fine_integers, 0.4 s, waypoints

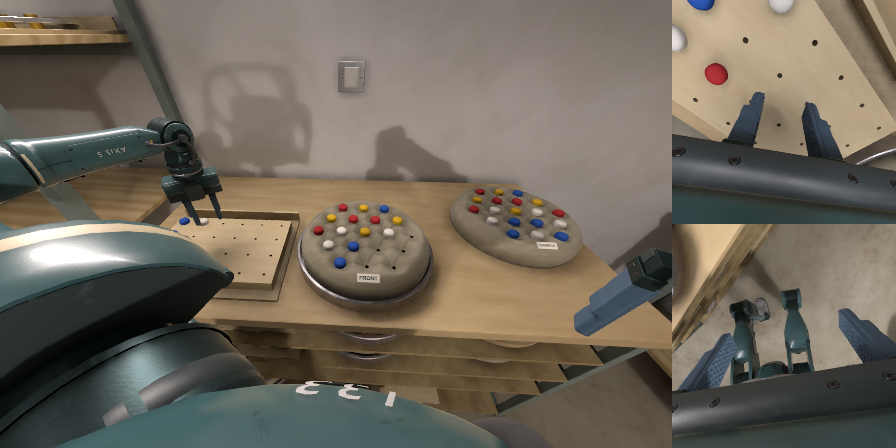R 323 -141 272, 0 0 -100, 0 -100 0, 110. L 269 593 115, -1 0 -100, 92 -39 -1, 42. Base. Head 36 40. Camera 98 50 478, 62 45 -64, 59 -80 0
32293,-14081,27195,-31392,-7,-11,11000,26906,59342,11462,-26162,-17359,156,4160,0,0,0,6364,6996

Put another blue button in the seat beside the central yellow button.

32299,-14084,27178,-31395,-5,-13,11000,20263,69302,9739,-26126,-17349,149,4160,-4,2,0,6360,6996
